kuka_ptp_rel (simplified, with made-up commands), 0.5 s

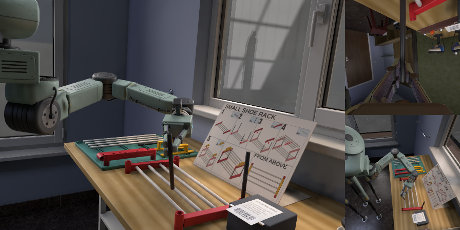R joints -41 101 95 112 4 63 96, 510 -287 989, -66 -70 -25, 71 -70 8, 11. Torso joints 615. Base. Camera 94 -875 1200, 57 81 -18, 82 -56 7

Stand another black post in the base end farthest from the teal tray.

PTP_REL {A1 7.31, A2 -6.39, A3 1.34, A4 -1.25, A5 -7.51, A6 -8.00, A7 2.10}
GRIP(0.0)
SET_torso({t1 1.9})
